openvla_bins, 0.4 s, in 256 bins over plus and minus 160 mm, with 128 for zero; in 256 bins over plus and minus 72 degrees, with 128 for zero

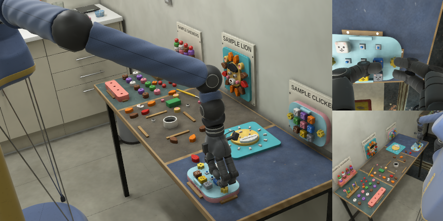R 183 235 1450, 15 92 37, 38 29 -88, 23, tips 0 -24 159, 15 22 161, -15 22 161. Base. Camera 1735, -11 -89 -45

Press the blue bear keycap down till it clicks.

129 141 137 128 128 128 39 128 128 128 128 128 128 128 128 128 128 128 128
